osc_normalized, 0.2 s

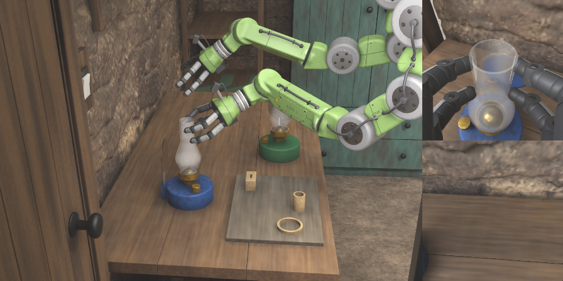R 694 -239 276, 78 7 -63, 9 -100 0, 126, tips 19 -90 136, 18 90 136, -18 90 136, -18 -90 136. L 632 21 220, 84 34 -43, 38 -93 0, 36, tips 18 26 146, 18 -26 146, -18 -25 146, -18 25 146. Base. Camera 381 1345 825, 13 -89 -43, -99 -13 -3

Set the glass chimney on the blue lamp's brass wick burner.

[0.000, 0.000, 0.000, 0.000, 0.000, 0.000, -1.00, 0.000, 0.000, 0.000, 0.000, 0.000, 0.000, 0.000, 0.000, 0.000, 0.000, 0.000, 0.000, 0.000, 0.000, -0.013, 0.000, 0.000, 0.000, 0.65, 0.000, 0.041, 0.007, 0.000, -0.062, 0.014, 0.000, -0.065, 0.017, 0.000, 0.065, 0.016, 0.000, 0.000, 0.000]
